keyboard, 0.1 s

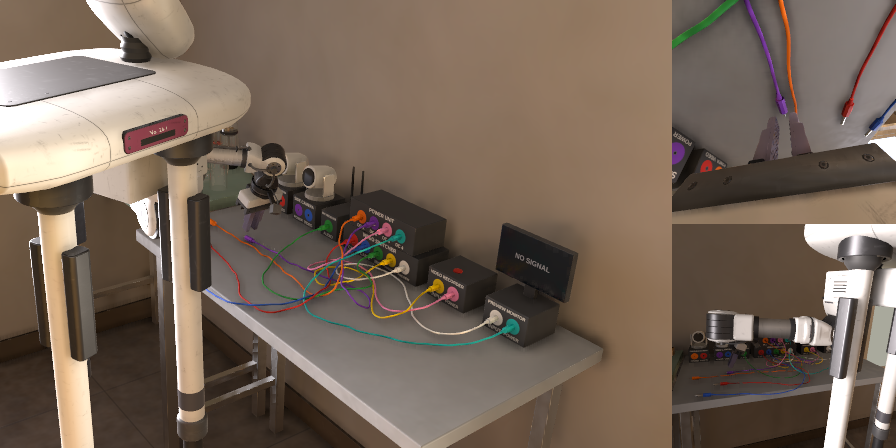R -180 831 1888, -26 93 27, -73 -1 -68, 16. Base. Camera 1729, 2 40 92, 100 -6 0

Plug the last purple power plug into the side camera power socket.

> d1 f5
